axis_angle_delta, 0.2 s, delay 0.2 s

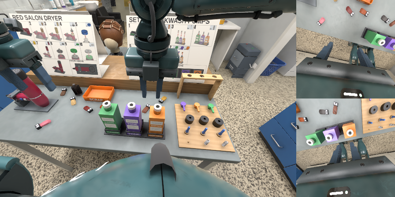R 345 19 243, 1 0 -100, 1 -100 1, 28. L 331 351 257, 1 0 -100, 6 -100 0, 76. Base. Head 5 46. Camera 109 7 465, 69 6 -72, 9 -100 0

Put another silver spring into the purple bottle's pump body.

right position: -0.9 -7.7 -6.0; rotation: -0.11 0.77 0.62 0.8
left position: 0.0 0.0 0.0; rotation: 0.97 0.23 -0.05 0.1
base: 0.0 0.0 0.0
